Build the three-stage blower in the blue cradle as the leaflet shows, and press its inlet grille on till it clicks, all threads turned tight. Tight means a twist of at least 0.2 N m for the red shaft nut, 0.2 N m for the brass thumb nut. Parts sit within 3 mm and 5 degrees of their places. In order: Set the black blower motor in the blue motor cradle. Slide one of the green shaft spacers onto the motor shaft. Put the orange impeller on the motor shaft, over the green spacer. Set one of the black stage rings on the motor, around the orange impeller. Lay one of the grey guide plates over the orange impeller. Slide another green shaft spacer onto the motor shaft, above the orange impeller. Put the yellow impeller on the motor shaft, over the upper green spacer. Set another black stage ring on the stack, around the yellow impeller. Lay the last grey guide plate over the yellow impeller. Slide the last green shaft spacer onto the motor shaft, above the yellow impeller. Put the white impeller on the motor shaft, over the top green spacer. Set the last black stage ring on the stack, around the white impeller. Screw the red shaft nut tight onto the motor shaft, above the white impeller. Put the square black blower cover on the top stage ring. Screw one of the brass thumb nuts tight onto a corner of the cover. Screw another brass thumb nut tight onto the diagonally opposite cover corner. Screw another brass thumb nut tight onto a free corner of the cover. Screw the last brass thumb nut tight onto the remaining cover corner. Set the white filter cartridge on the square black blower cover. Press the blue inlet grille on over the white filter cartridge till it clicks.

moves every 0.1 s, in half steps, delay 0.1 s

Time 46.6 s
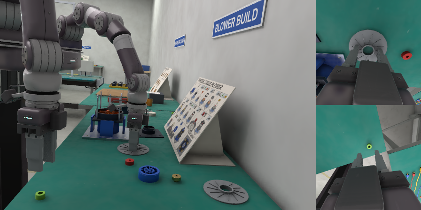C511 R444564371500600500489500401038e423444395 L486582457500600500498500400056e451473489

L497498502500500500460
L498498501500500500460
L498498501500500500490
L498498501500500500490
L500498503499500498490
hold
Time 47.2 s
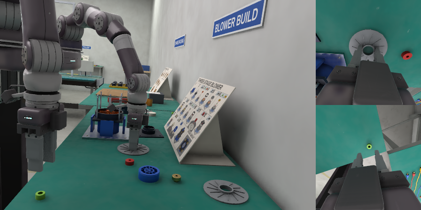C511 R444564371500600500489500401038e423444395 L486582456500600500498500400038e451473489

L498498504500500500500
hold
L498498501
hold
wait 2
L497474505
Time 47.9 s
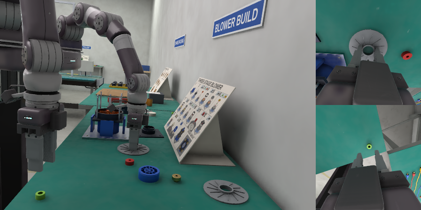C511 R444564371500600500489500401038e423444395 L486582456500600500498500400038e451473489

L495448507
L488424514
L482408522
L478402527
L475400530
